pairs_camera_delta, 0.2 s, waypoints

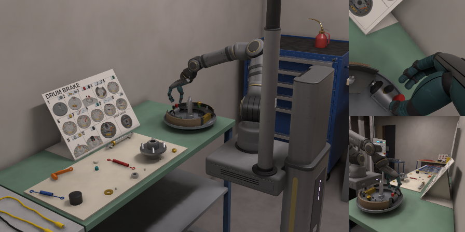R 9 -76 2057, 3 93 37, -87 -16 48, 29, tips 12 19 105, 21 60 105, 6 60 105. Base. Camera 1689, -3 -92 -38

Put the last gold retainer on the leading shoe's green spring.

position x=-65 y=+19 z=-35 rotation rx=+0.6 ry=+8.1 rz=+3.8 grip=-1 thumb thumb_x=+0 thumb_y=+0 thumb_z=+0 index index_x=+0 index_y=+0 index_z=+0 middle middle_x=+0 middle_y=+0 middle_z=+0 | base forward=+0 left=+0 turn_left=+0.0
